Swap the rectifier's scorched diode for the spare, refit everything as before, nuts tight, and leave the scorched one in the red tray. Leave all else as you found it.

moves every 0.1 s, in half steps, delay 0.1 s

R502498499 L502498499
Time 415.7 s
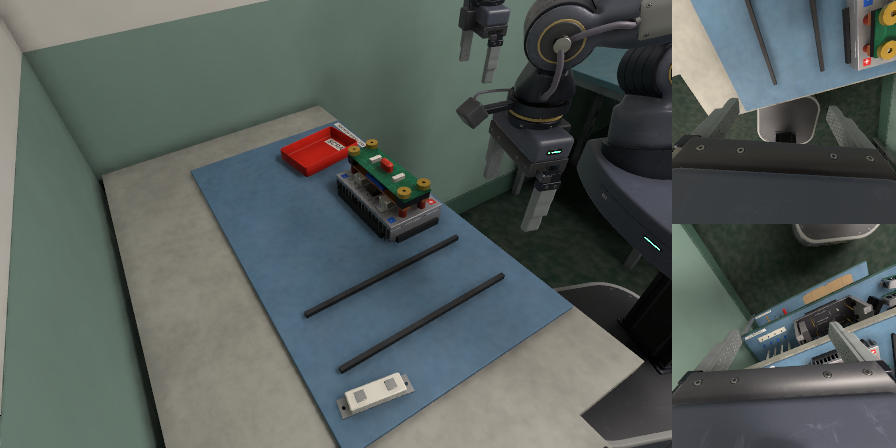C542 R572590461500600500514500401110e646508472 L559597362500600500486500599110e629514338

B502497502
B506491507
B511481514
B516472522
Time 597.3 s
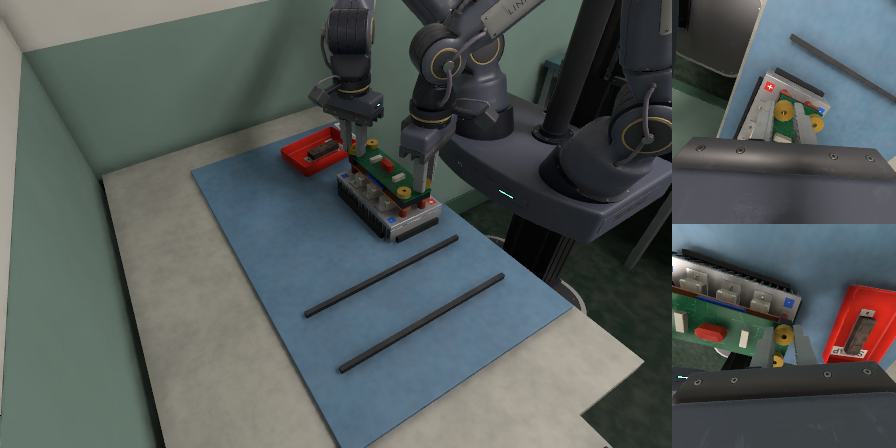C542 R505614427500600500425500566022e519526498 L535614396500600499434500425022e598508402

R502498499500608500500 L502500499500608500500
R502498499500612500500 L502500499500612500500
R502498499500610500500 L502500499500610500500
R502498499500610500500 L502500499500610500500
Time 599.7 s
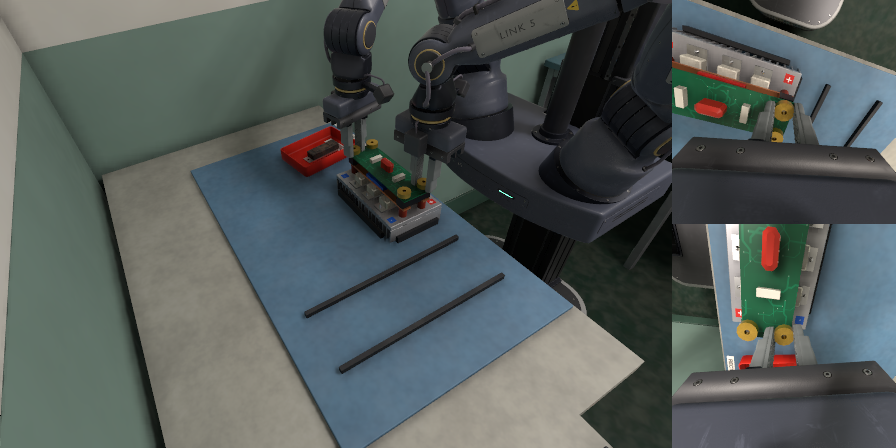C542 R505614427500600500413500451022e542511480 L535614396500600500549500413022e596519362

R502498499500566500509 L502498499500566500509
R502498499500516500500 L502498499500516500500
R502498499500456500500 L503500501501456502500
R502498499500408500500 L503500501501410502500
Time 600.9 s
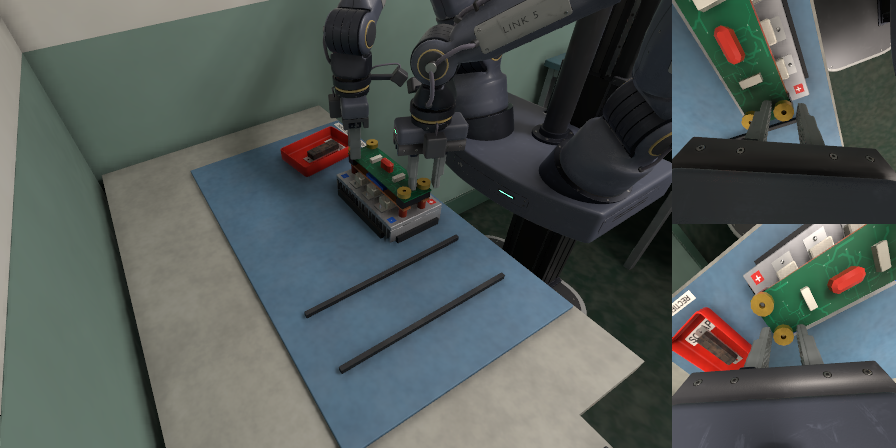C542 R505614427500600500527500404031e535513486 L535614396500600500596500527031e598514372

R503500501501390502500 L502498499500390500500
R503498501501390502500e480512514 L501498502500390500500
R503498501500390500500 L501498502500390500500
R500498500500390500500 L502500499500390500500
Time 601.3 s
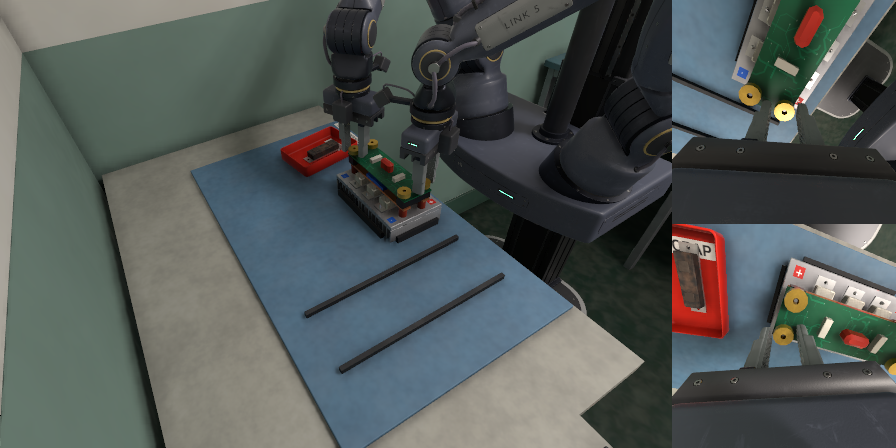C542 R505614427500600500590500456031e532516489 L535614396500600500544500590031e598511378

R500498500500388500500 L502500499500388500500
R503498501500390500500 L503498501500390500500
R503500501500388500500 L503498501500388500500
R502500499500386500500 L503498501501388502500
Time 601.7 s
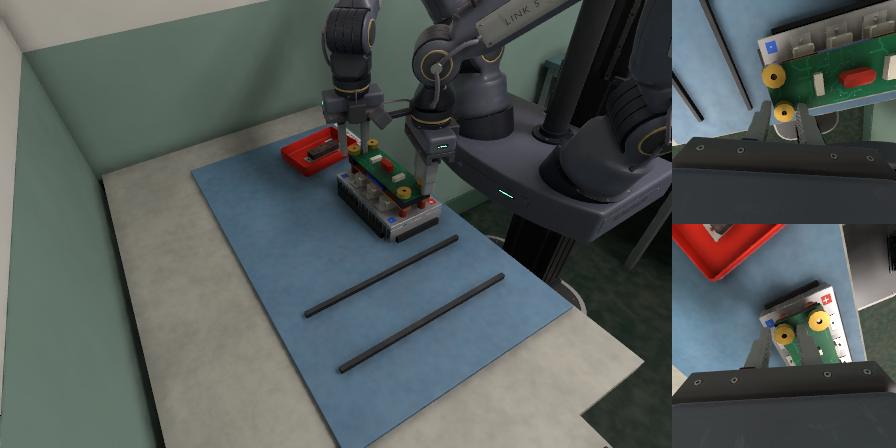C542 R505614427500600500593500537031e528518492 L535614396500600500462500593031e598510384

R502500499500386500500 L502500499501388502500
R503498501500390500500 L502500499500388500500
R503498501500390500500 L503500501500390500500
R500498500500388500500e478522515 L501498502500390500500
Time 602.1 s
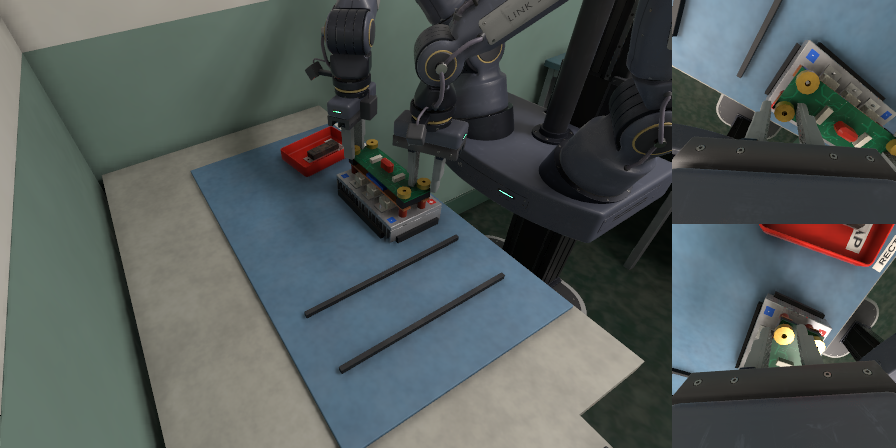C542 R505614427500600500532500595031e524521495 L535614396500600500405500532031e598508391

R502500499500390500500 L503498501500390500500e497498542
R502500499500390500500 L502498499500388500500
R503498501500390500500 L502498499500390500500
R503498501500398500469 L502500499501398502469
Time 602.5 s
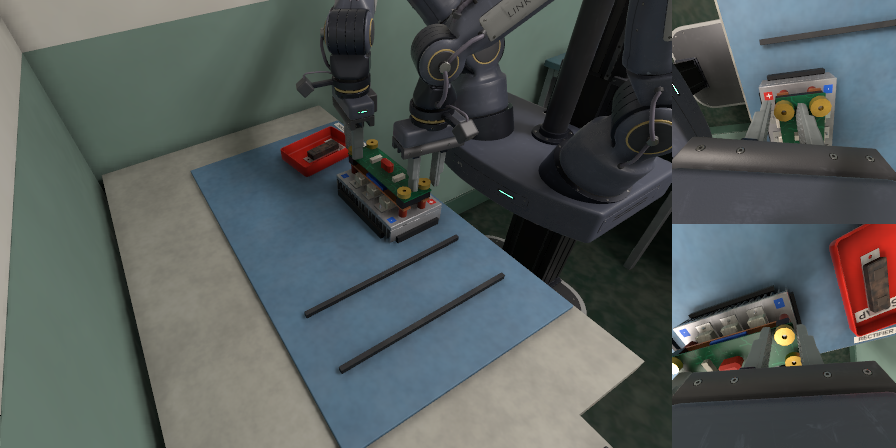C542 R505614427500600500451500587031e520526498 L535614396500600500413500450031e598508400

R503500501500438500500 L503500501500438500500
R502500499498476501500 L503498501500478500500
R502498499 L502498499500496500500
hold
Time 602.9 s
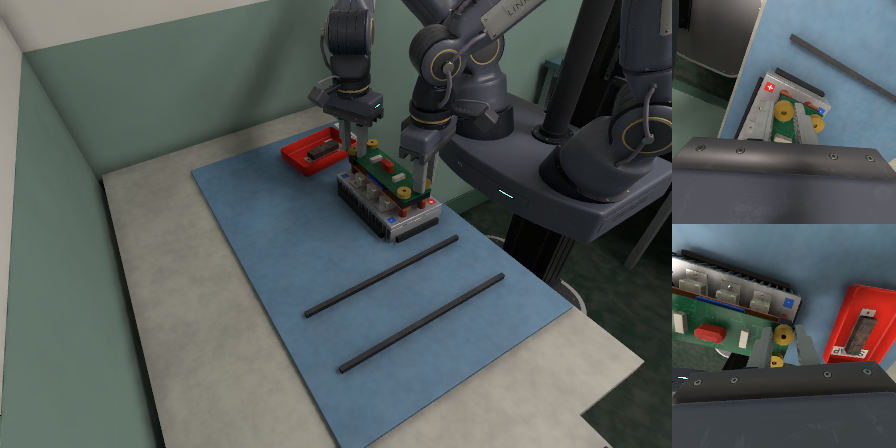C542 R505614427500600500421500561023e518527499 L535614396500600500438500421022e598508403

hold
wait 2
R502498499500548500500 L502498499500546500500
R502498499500594500500 L502498499500594500500
R502498499500608500500 L502498499500610500500
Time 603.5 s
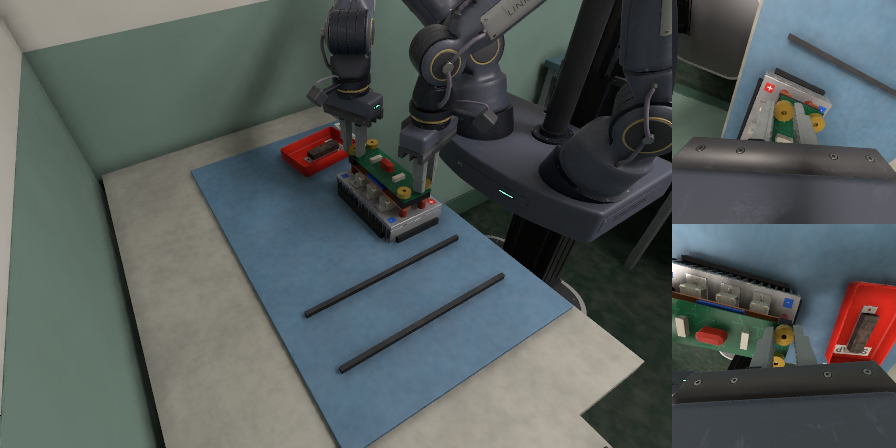C542 R505614427500600500439500579022e520525497 L535614396500600500421500438022e598508399

R502498499500612500500e515486488 L502498499500612500500
R502498499500612500500 L502498499500610500500
R502498499500612500500 L502498499500612500500
R502498499500608500500 L502498499500610500500
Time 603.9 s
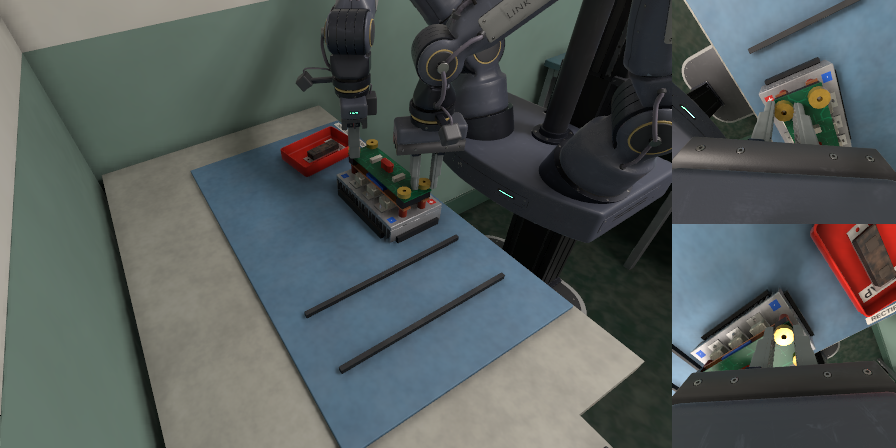C542 R505614427500600500519500598022e524521495 L535614396500600500402500519022e598509391

R502498499500610500500 L502498499500608500500
R502498499500614500500 L502498499500612500500
R502498499500610500500 L502498499500610500500
R502498499500608500500 L502498499500610500500
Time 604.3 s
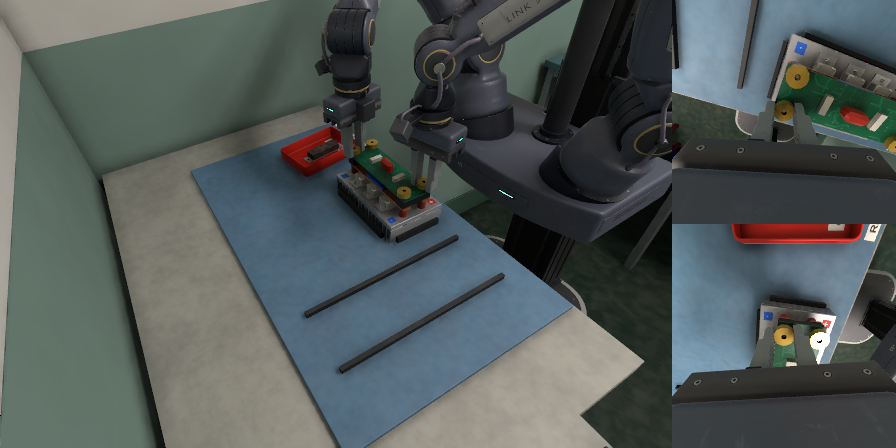C542 R505614427500600500586500551022e529518492 L535614396500600500448500586022e598510384

R502498499500610500500 L502498499500610500500
R502498499500612500500 L502498499500612500500
R502498499500614500500 L502498499500612500500
R502498499500612500500 L502498499500610500500
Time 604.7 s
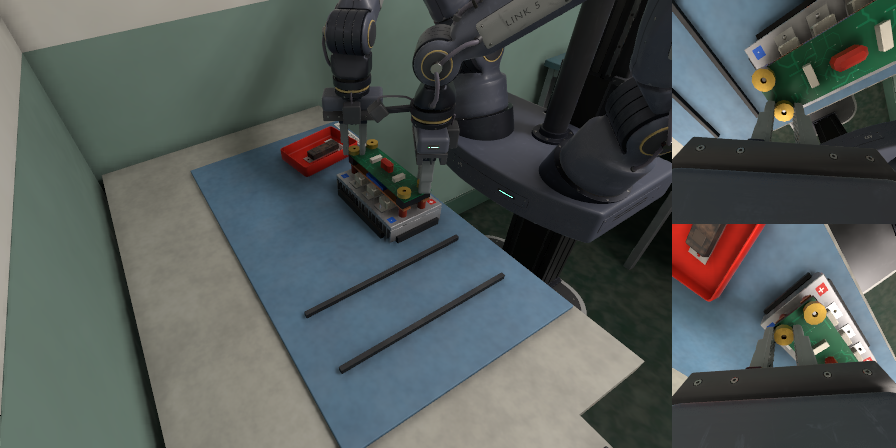C542 R505614427500600500596500470022e532515489 L535614396500600500530500595022e598512378

R502498499500610500500 L502498499500612500500
R502498499500610500500e509496490 L502498499500610500500
R502498499500614500500 L502498499500612500500
R502498499500610500500 L502498499500612500500
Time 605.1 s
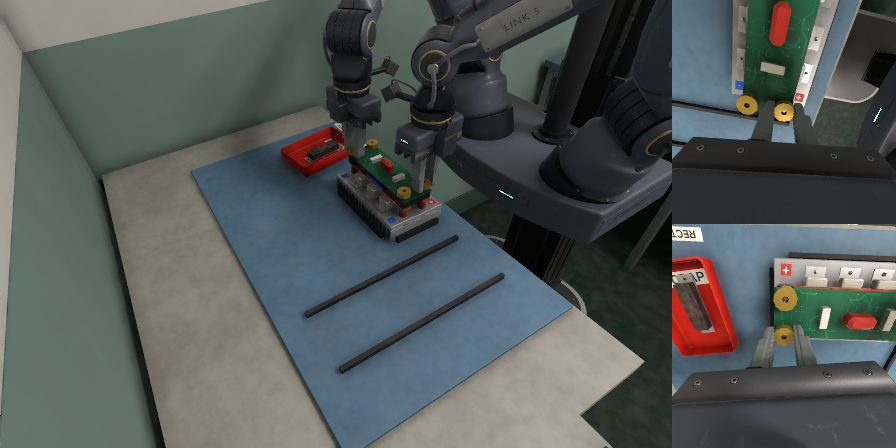C542 R505614427500600500541500409022e535514486 L535614396500600500591500541022e598514372

R502498499500610500500 L502498499500612500500
R502498499500610500500 L503498501498610501500
R502498499500612500500 L503498501498612501500
R502498499500612500500 L503498501500612500500
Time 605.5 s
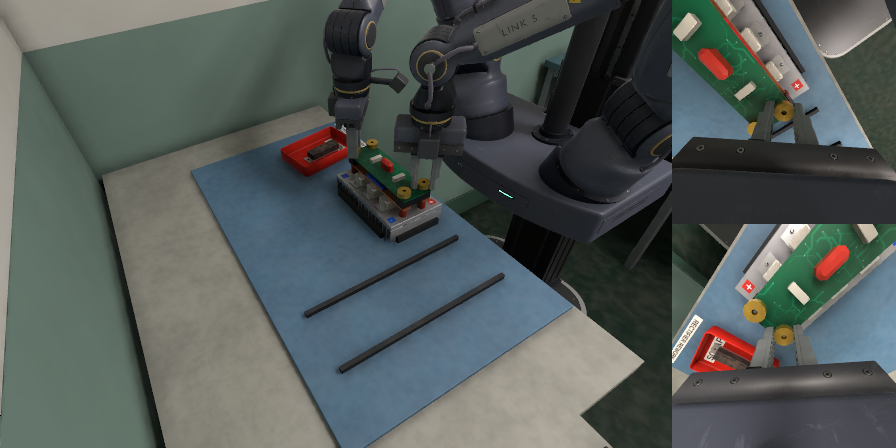C542 R505614427500600500459500409022e539512483 L535614396500600500591500459022e597517366

R502498499500610500500 L503498501500610500500
R502498499500612500500 L502498499500612500500
R502498499500602500510 L502498499500602500510
R502498499500566500509 L502498499500564500509
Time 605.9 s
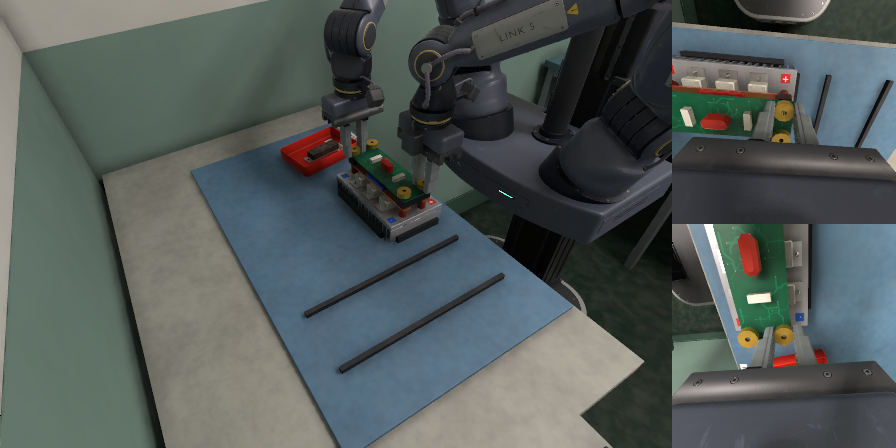C542 R505614427500600500405500470022e543510479 L535614396500600500530500405022e596521360

R502498499500516500500 L502498499500514500500
R502498499500456500500 L502498499500456500500
R503498501500408500500 L503498501500410500500
R501498504500390500500 L501500504500390500500
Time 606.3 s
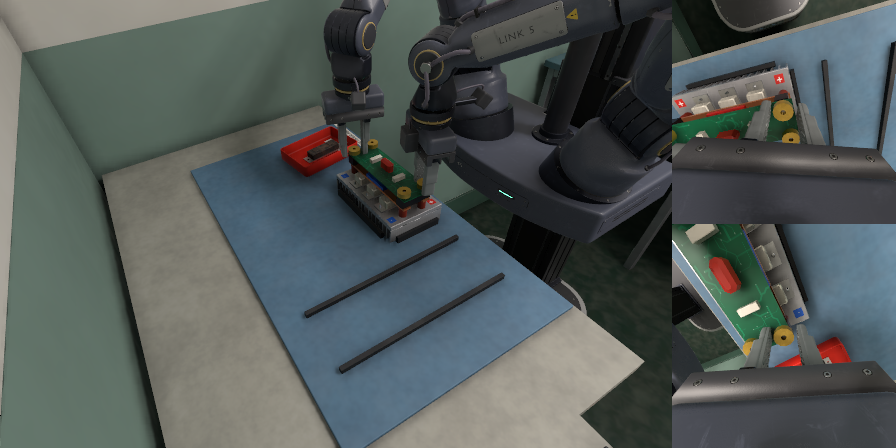C542 R505614426500600500407500465031e542511480 L535614395500600500536500407031e596519362

R501498504500390500500 L501500502500390500500
R503500501500390500500 L502498499500390500500
R502500499500388500500e477510517 L503498501500388500500
R502498499500388500500 L503500501500388500500
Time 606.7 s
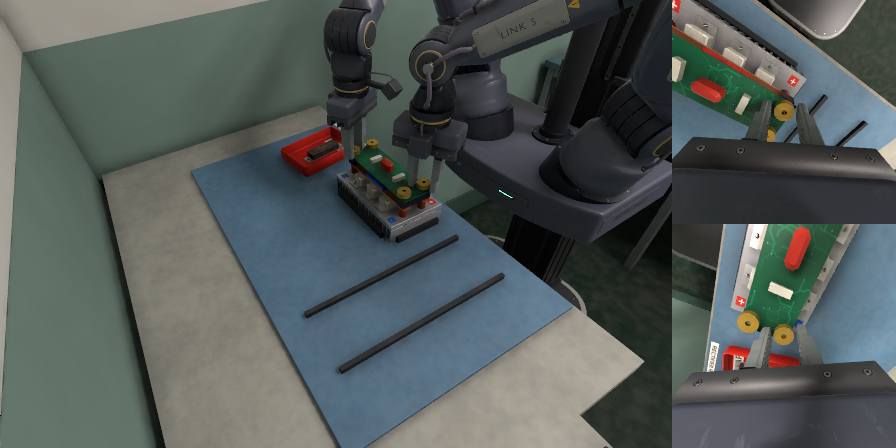C542 R505614427500600500464500407031e538512484 L535614395500600500594500465031e597516368

R501498502500388500500 L503500501500390500500
R503500501500390500500 L503498501500392500500
R503500501500392500500 L502498499500390500500
R503498501500388500500 L502498499500388500500
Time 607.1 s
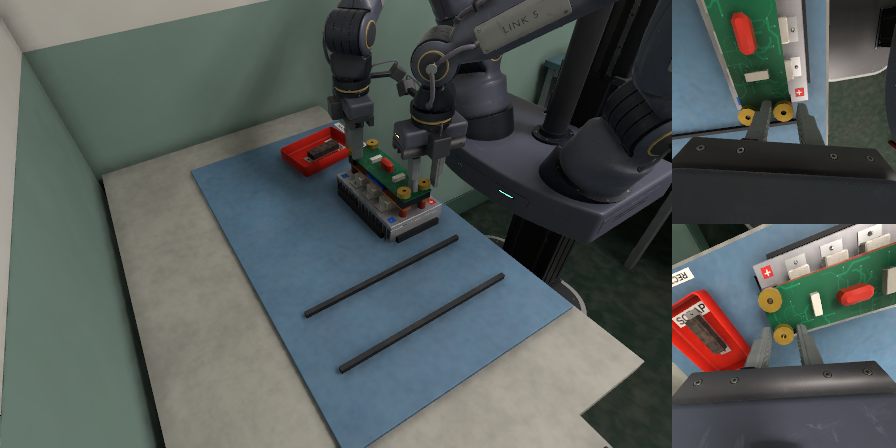C542 R505614427500600500547500412031e534514487 L535614396500600500588500547031e598513373

R502498499500390500500 L501498502500390500500
R502498499500390500500 L501498502500390500500
R501500502501390502500 L502498499500390500500
R503500501500388500500 L502498499500386500500
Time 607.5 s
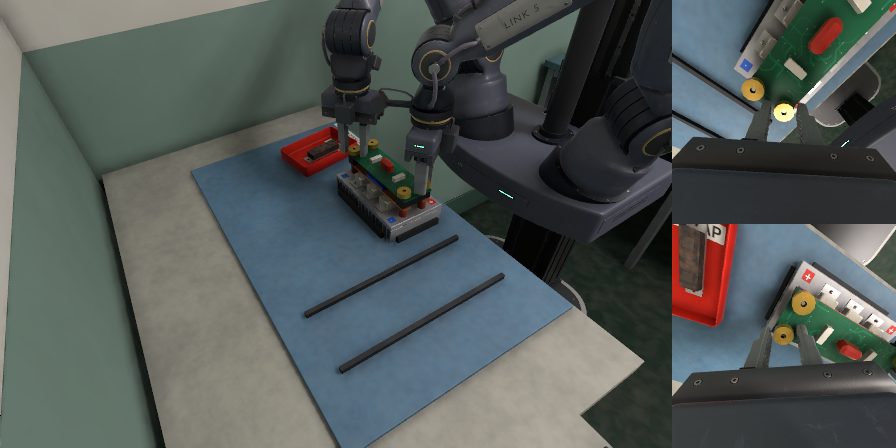C542 R505614427500600500597500476031e531516490 L535614396500600500524500597031e598511379

R503498501500390500500 L503500501500390500500
R500498500500390500500e478516515 L503500501500392500500
R502498499500388500500 L503500501500388500500
R502498499500390500500 L500498500500390500500
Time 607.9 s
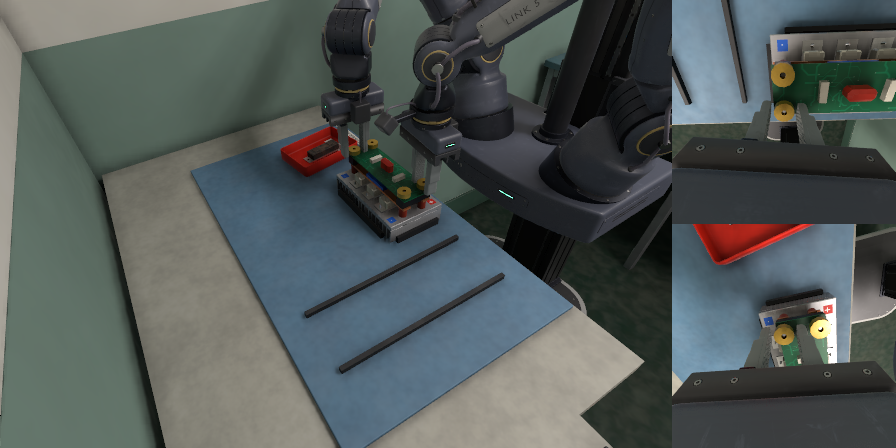C542 R505614427500600500582500557031e527519493 L535614396500600500443500582031e598510386

R503498501500390500500 L502498499500390500500
R503500501500388500500 L503500501500388500500
R503500501500388500500 L503500501500388500500
R502498499500388500500 L503498501501388502500e499496543
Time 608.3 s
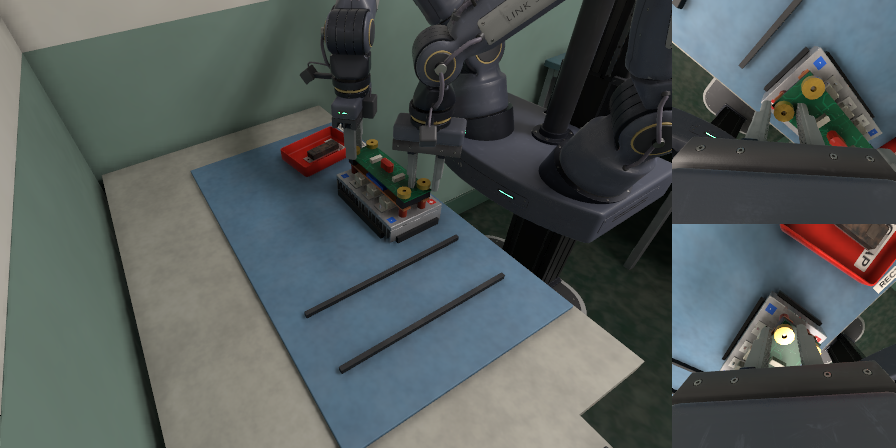C542 R505614427500600500511500599031e523523495 L535614396500600500401500511031e598509393

R502498499500392500500 L502498499501392502500
R503500501500392500500 L502498499500392500500
R502500499498400501469e478524515 L502498499500402500469
R502498499500436500500 L503500501500438500500
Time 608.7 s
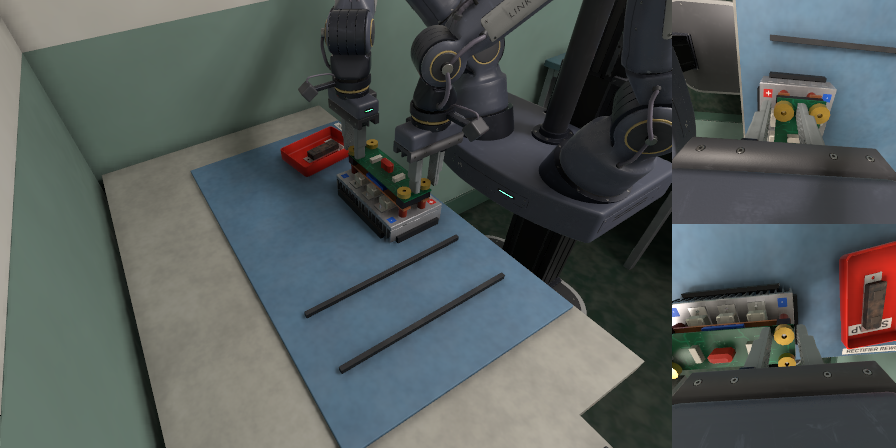C542 R505614427500600500435500576031e519527498 L535614396500600500424500435031e598508402

R503498501500474500500 L503500501500474500500
hold
hold
hold
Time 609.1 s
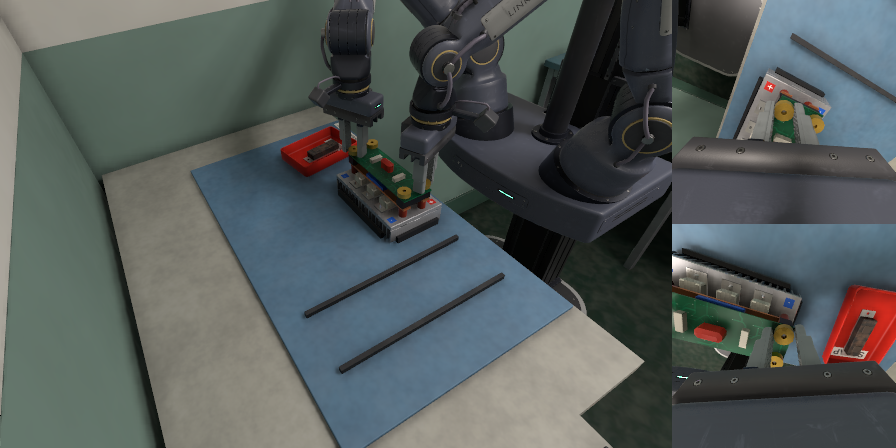C542 R505614427500600500421500561023e518528499 L535614396500600500439500421022e598508403

hold
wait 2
R502498499500550500500 L502498499500550500500
R502498499500598500500 L502498499500598500500
R502498499500616500500 L502498499500616500500
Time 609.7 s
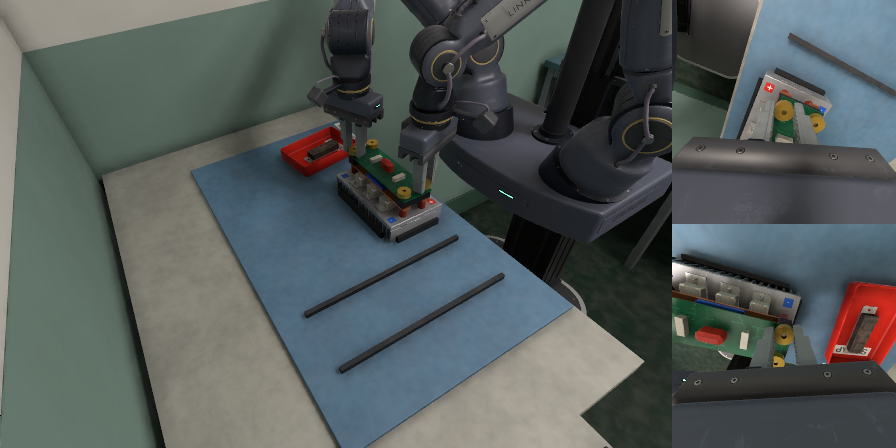C542 R505614427500600500431500572022e519527498 L535614396500600500428500431022e598508402

R502498499500616500500 L502498499500614500500
R502498499500618500500 L502498499500618500500
R502498499501618502500 L502498499500618500500
R502498499501616502500 L502498499500616500500
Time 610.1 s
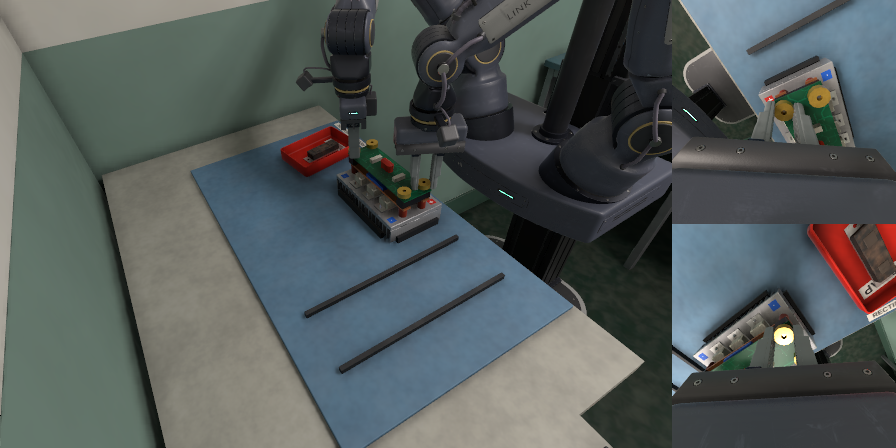C542 R505614427500600500523500597022e525521494 L535614396500600500403500523022e598509391

R502498499500618500500 L502498499500618500500
R502498499500618500500 L502498499500618500500
R502498499500616500500e513490489 L502498499500616500500
R502498499500616500500 L500498500500616500500
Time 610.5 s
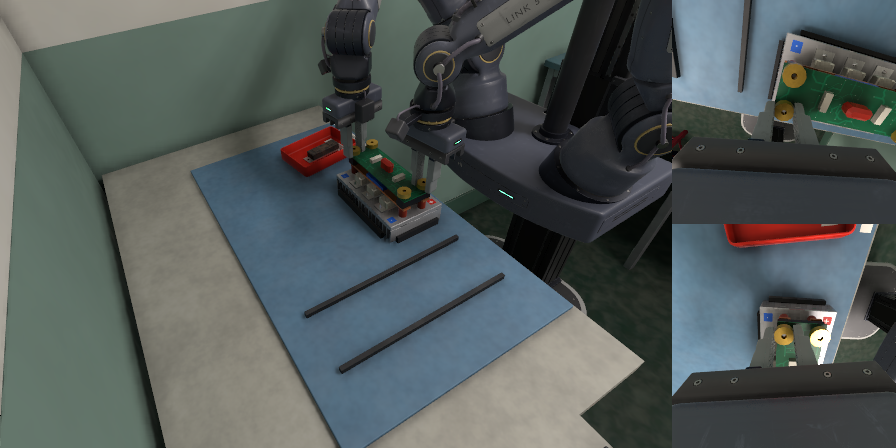C542 R505614427500600500590500543022e529518491 L535614396500600500457500590022e598510383

R502498499500616500500 L500498500500616500500
R502498499500616500500 L500498500500616500500
R502498499500618500500 L500498500500618500500
R502498499500616500500 L500498500500616500500
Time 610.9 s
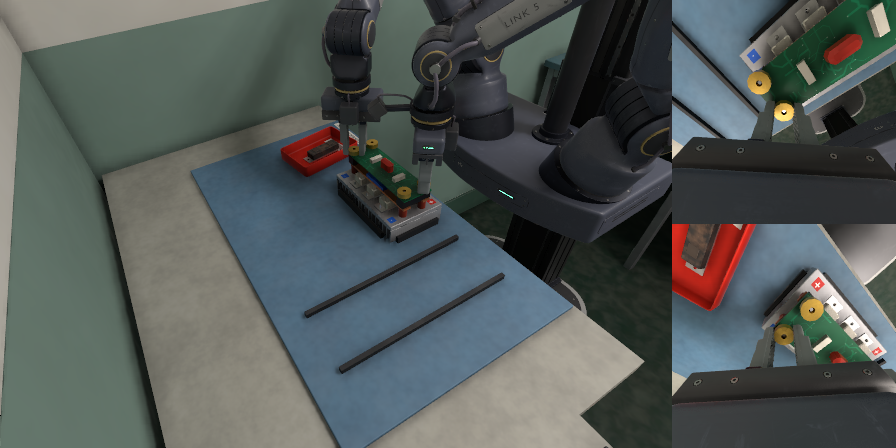C542 R505614427500600500591500458022e533515488 L535614396500600500543500590022e598512377

R502498499500618500500 L500498500500616500500
R502498499500618500500 L501498502500618500500
R502498499500618500500 L501498502500618500500
R502498499500620500500 L503498501500620500500
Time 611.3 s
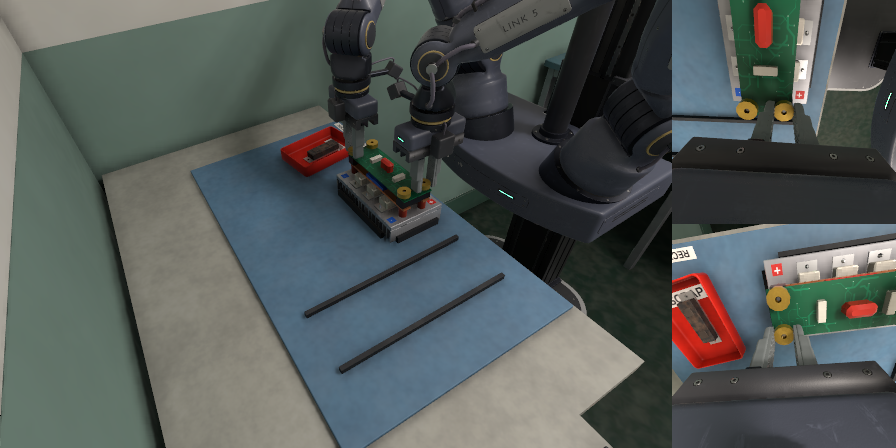C542 R505614427500600500525500403022e536513485 L535614396500600500597500525022e597515371

R502498499500620500500 L503498501500620500500
R504498499500618500500e510494488 L503498501500620500500
R504498499500610500500 L503500501500610500500
R502498499500570500500 L502500499500570500500
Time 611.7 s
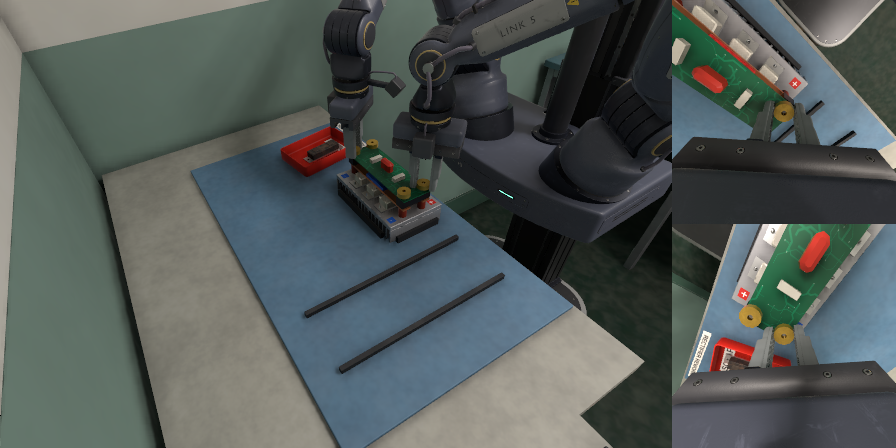C542 R505614427500600500441500419023e539511482 L535614396500600500581500441023e596518364

R500498500501528502500
L503500501500506500500
R500498500498502501500
hold
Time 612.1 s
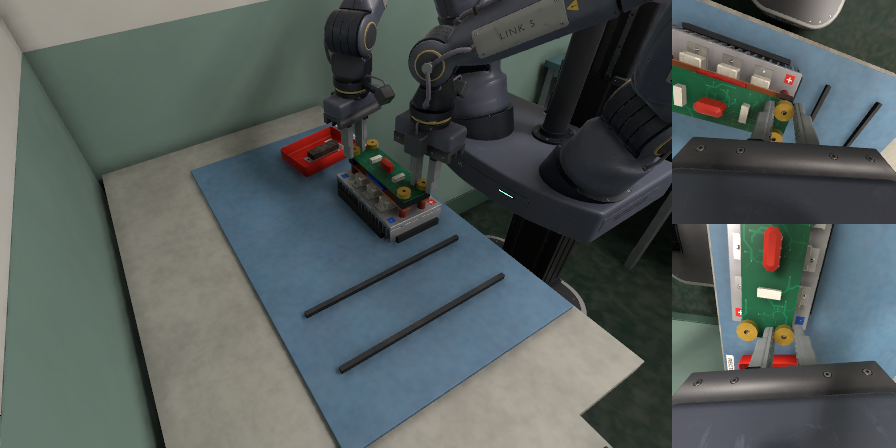C542 R505614427500600501426500433024e540511481 L535614396500600500568500427023e596518364

hold
R500498500500502500510 L503500501500504500510
R500498500500502500508 L503500501500502500508
hold
hold
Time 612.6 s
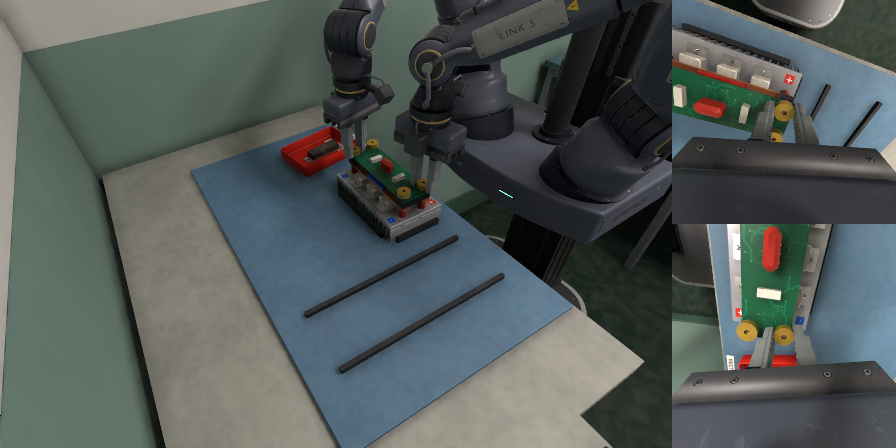C542 R505614427500600500426500433033e540511481 L535614396500600500568500426030e596518364

R503498501 L502496499
R503484501 L503482501
R504466505500494500539 L504466499500496500539
R507448525500470500500 L515446490500470500500
